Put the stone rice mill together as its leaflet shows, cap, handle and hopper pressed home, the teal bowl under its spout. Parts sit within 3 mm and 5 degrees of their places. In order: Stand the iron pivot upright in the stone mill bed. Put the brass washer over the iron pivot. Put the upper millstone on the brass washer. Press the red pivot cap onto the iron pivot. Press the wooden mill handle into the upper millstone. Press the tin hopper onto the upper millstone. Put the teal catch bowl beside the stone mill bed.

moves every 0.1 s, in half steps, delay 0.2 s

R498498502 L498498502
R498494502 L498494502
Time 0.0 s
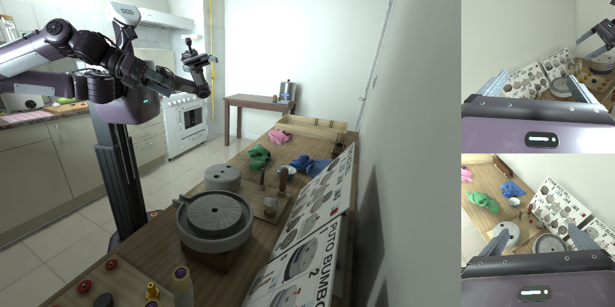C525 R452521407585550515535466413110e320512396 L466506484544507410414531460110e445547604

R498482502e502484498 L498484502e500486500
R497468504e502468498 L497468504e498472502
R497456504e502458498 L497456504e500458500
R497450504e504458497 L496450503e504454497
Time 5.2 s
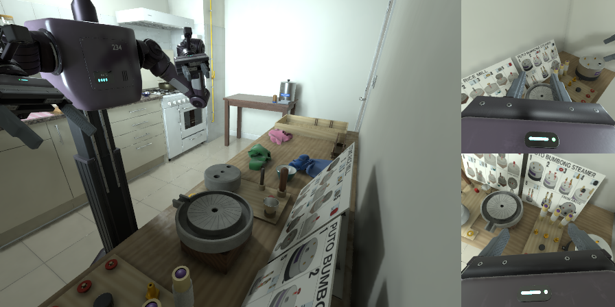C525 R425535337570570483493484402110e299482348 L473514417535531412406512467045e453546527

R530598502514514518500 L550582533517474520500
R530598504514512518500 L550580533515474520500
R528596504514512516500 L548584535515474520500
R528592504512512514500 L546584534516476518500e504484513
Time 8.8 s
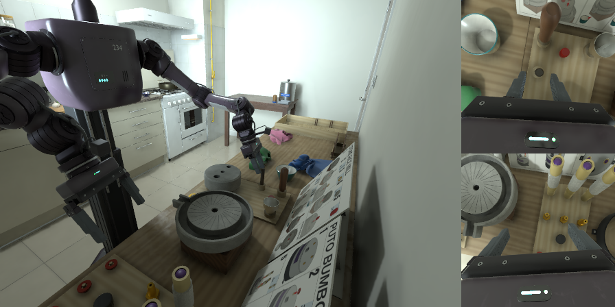C525 R439580337548587488476500403110e332510330 L528607444539591484462500408045e458545519

L510528497
L504514499
L500504500
hold
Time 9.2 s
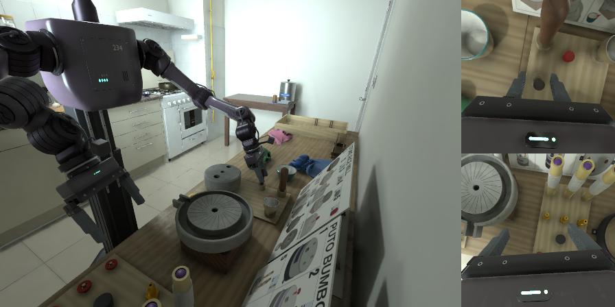C525 R439580337548587488476500403110e332510330 L532617442539591484462500407045e458546516

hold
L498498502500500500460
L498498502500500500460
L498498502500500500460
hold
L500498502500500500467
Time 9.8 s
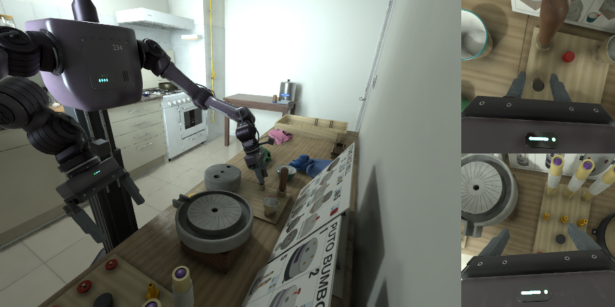C525 R439580337548587488476500403110e332510330 L532617442539591484462500407045e458546516

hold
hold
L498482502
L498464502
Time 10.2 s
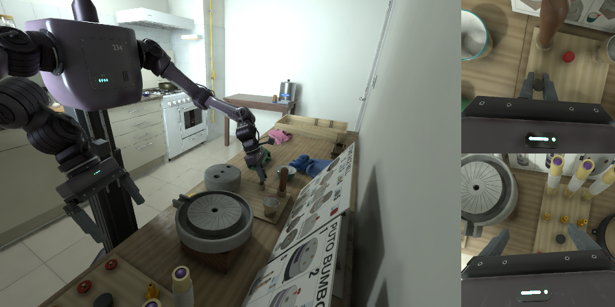C525 R439580337548587488476500403110e332510330 L532617442539591484462500407015e458546515

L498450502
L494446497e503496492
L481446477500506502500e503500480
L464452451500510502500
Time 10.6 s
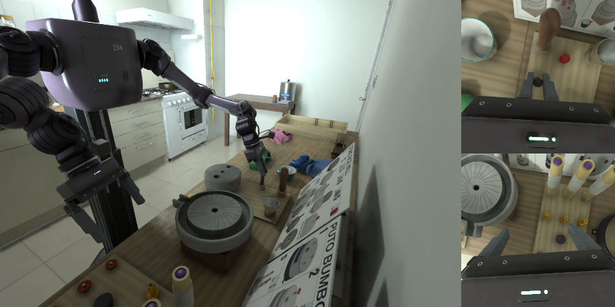C525 R439580337548587488476500403110e332510330 L532610442539591484462500407017e459545516

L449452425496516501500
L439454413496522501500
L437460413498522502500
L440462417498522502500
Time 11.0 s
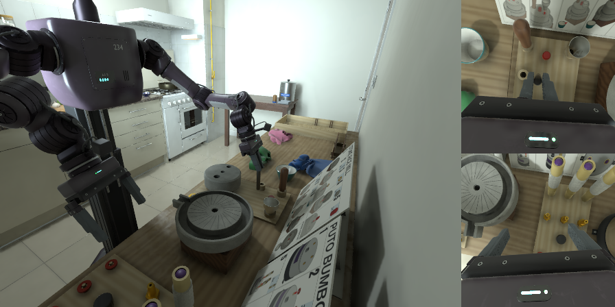C525 R440580337548587488476500403110e333510330 L524599431537591481454500411015e460545511

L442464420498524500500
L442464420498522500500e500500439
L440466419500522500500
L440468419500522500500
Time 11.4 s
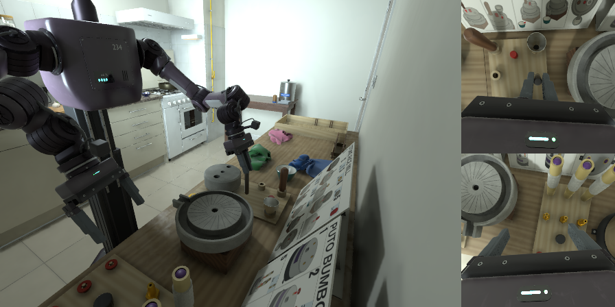C525 R439580336548587488476500403110e332510330 L511591411533591474439500421015e461545500

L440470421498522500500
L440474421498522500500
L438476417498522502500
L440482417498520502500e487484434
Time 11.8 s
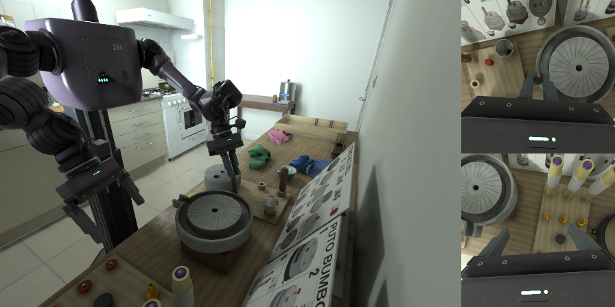C525 R439580336548587488476500403110e332510330 L500586396530591470428500430016e460543487

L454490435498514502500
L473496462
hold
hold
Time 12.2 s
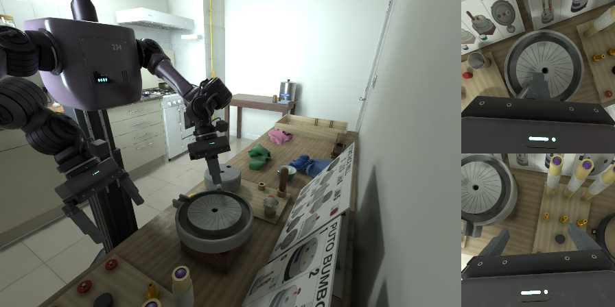C525 R439580336548587488476500403110e332510330 L487582377524591465419500442000e458540474

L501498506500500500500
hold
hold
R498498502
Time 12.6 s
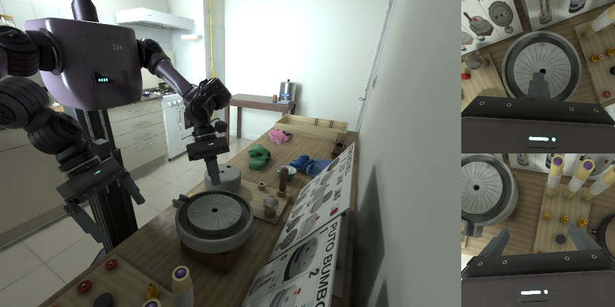C525 R439580337548587488476500403110e333510330 L487582376524591465419499442000e458540472

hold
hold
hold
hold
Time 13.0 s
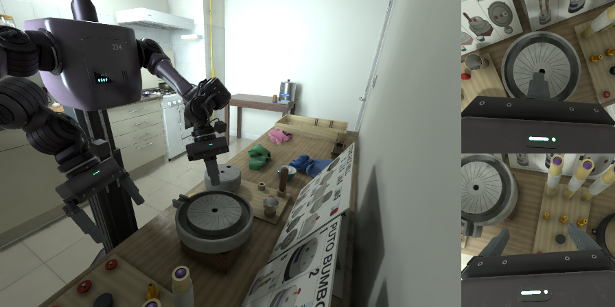C525 R439580337548587488476500403110e333510330 L487582376524591465419499442000e458539472

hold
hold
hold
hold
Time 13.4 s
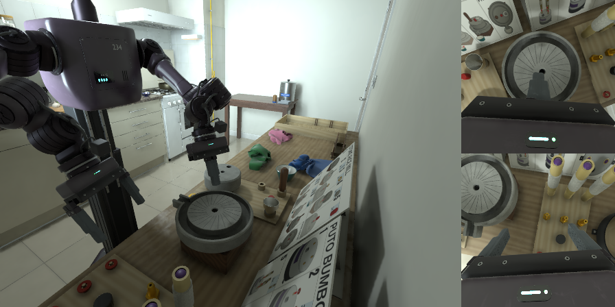C525 R439580337548587488476500403110e333510330 L487582376524591465419499442000e458539472

L489508519499492504532
L483518534499482508500
L481518536498472512500
L484514532500468514500
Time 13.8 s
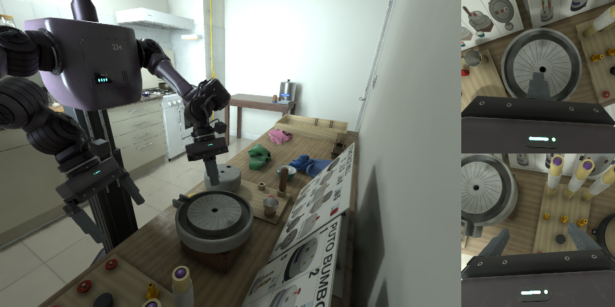C525 R439580337548587489476500403110e333510330 L486583377524591466420498440000e457540473

L484512528500468514500e514486504
L484512528500466514500e546454518
L488512533500466516500e552444521
L487512535500466516500e540454517
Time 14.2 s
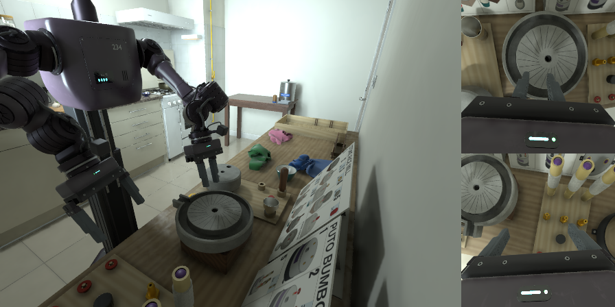C525 R439580337548587488476500403110e333510330 L482587384522593471436491423032e456543475

L485512534500466516500e529464512
L484510532500466516500e521470511
L484510530500466516500e515476510
L484510528500466516500e513480510
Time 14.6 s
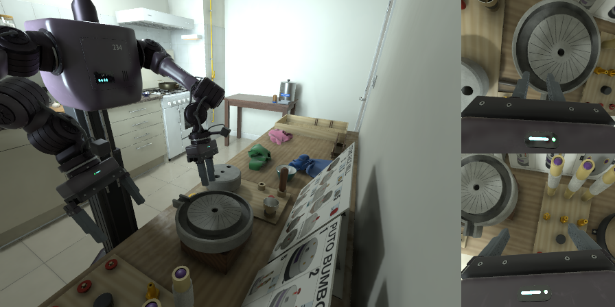C525 R439580337548587488476500403110e333510330 L479590391517596477464484408032e466533480

L486512530500466514500e513482510
L486510530500468514500e515480512
L486512530500468516500e512480514
L486512528500466516500e512480514
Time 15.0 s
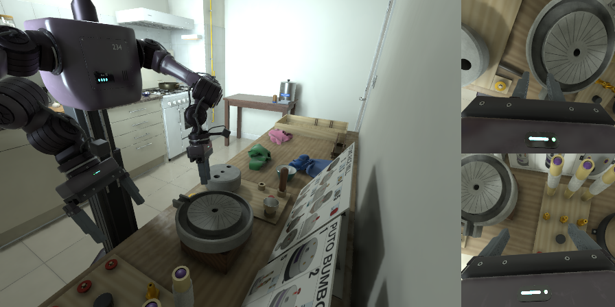C525 R439580337548587488476500403110e333510330 L476593397512597480491481402032e469529484

L484514526500466516500e512478514
L484516526500466514500e510480513
L485518524500466514500e508482513
L485522522500466516500e509484511
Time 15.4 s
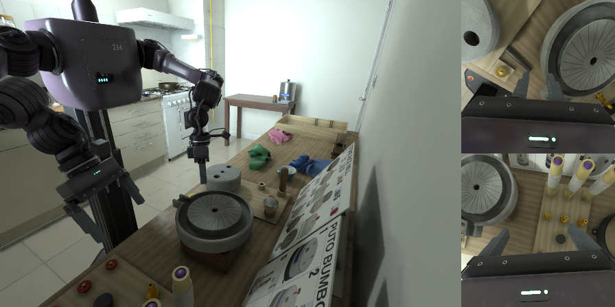C525 R439580337548587489476500403110e333510330 L473596403505598483519482403032e472524488

L487522519498468516500e505492509
L488524515498468514500e499506510
L488528513500466514500
L489528507500466516500
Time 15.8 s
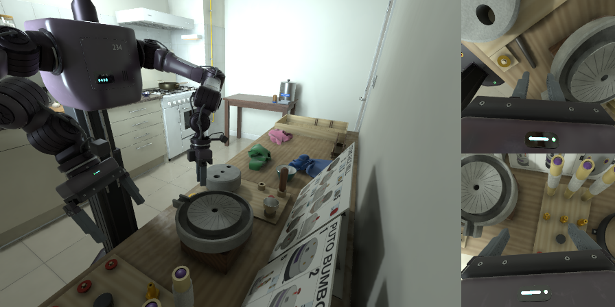C525 R439580337548587489476500403110e333510330 L470601407499598483542485411032e474521491

L492528503500466516500
L494530501500466514500
L494530499498466514500
L494530499498468514500
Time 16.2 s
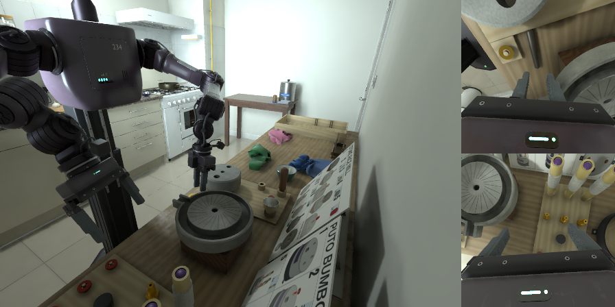C525 R439580337548587488476500403110e333510330 L468608408491598482568492427032e472526493

L497534504500476512500
L499534504499482508500
L499522504
hold
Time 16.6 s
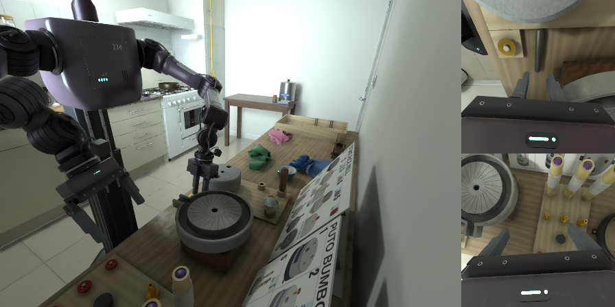C525 R439580337548587488476500403110e333510330 L468616407486597479583500444032e470531494

L499498504500500500500
hold
L501500504
L508508515
L514516528
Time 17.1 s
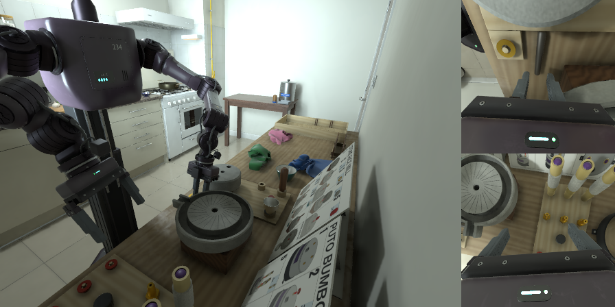C525 R439580337548587488476500403110e333510330 L468618408486597478584500446032e469532494

L516526530
L515534526
L506536515
L498534502
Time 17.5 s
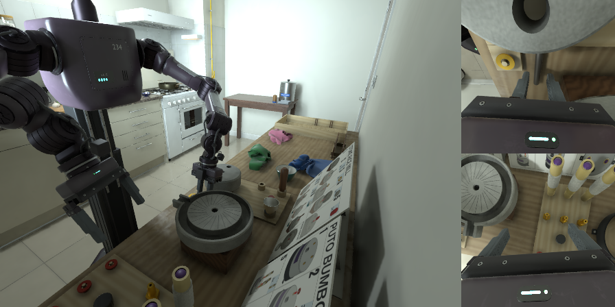C525 R439580337548587488476500403110e333510330 L471622413486597479584500446032e469533497

L494530497
L496522497
L498512500
R499498504
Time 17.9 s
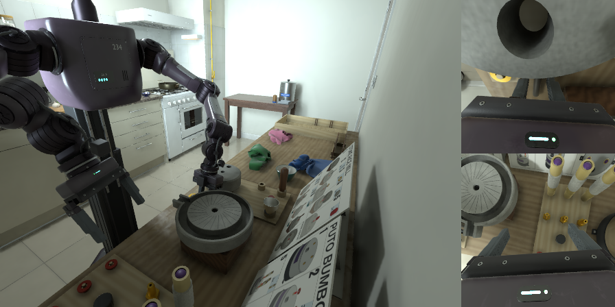C525 R439580337548587488476500403110e332510330 L471629413486597479584500446032e467536496

hold
hold
L498498502500500500468
hold
hold
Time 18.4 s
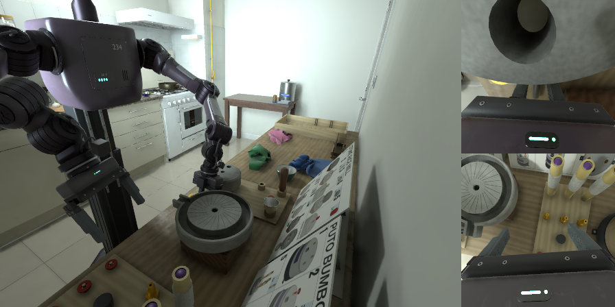C525 R439580337548587488476500403110e333510330 L471631413486597478584500446032e467536496

hold
hold
hold
L500496502
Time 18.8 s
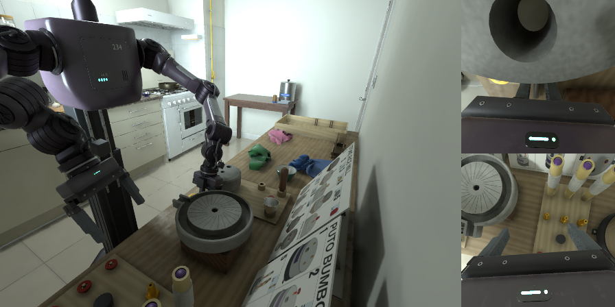C525 R439580337548587488476500403110e333510330 L471631413486597479584500446024e467536495

L498478502
L496456499
L498438500498492500500
L499424506500484500500
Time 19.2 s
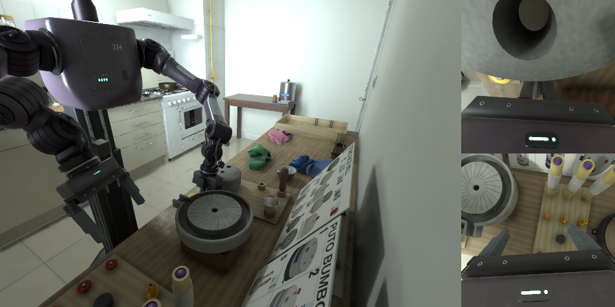C525 R439580337548587488476500403110e333510330 L471629413486597479584500446015e467536496

L504416519500476500500e516472532
L510420534500470500500
L521438555500468500500
L531460573500468502500
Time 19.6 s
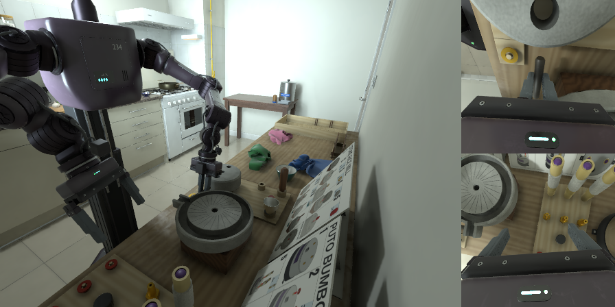C525 R439580337548587489476500403110e333510330 L471614414489597477590500456015e470531502

L538484582500468502500
L539498584500468500500
L539500584498468500500
L538500582498470500500
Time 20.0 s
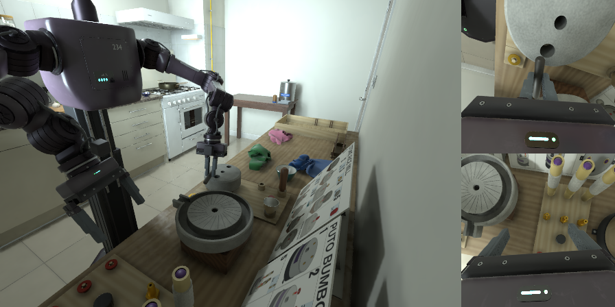C525 R439580337548587489476500403110e333510330 L477604428495597475598500480015e470527518

L528504566500480500500
L518506545500490500500
L507504523
hold
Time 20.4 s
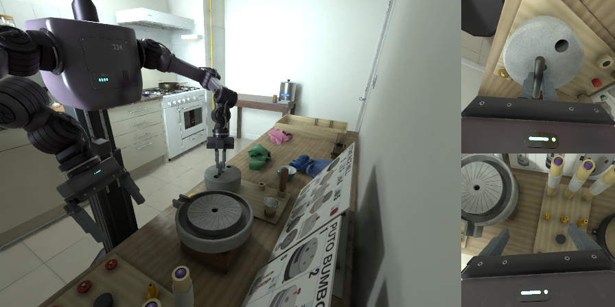C525 R439580337548587488477500403110e333510330 L486605445500596474600500501015e465524533

L500498502
hold
L498498502
L498504502
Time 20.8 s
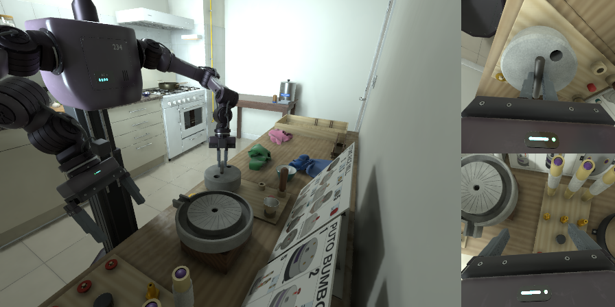C525 R439580337548587488476500403110e333510330 L487606448501597474600500502015e464523535

L498512502
L498514502
L498512502
L498508502
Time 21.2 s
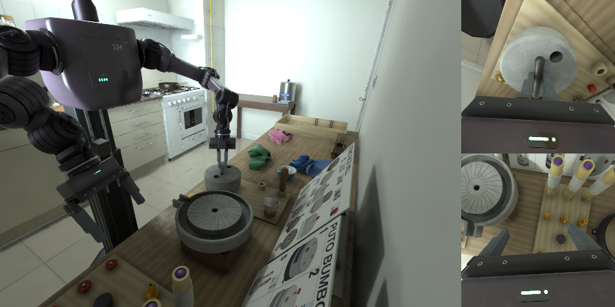C525 R439580337548587488476500403110e333510330 L487607448501597474600500502015e464524535

hold
hold
L500500502500500500517
hold
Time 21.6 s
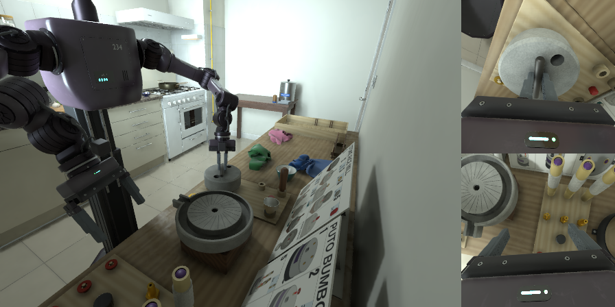C525 R439580337548587488476500403110e333510330 L487609448501597474600500502015e464525535

hold
hold
hold
hold
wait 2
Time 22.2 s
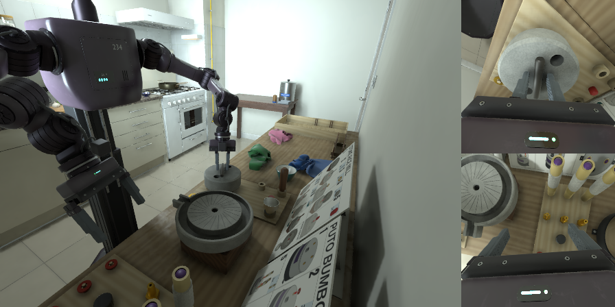C525 R439580337548587488476500403110e333510330 L487609448501597474600500502032e464525535

hold
hold
L498498500
L498488500502500500500
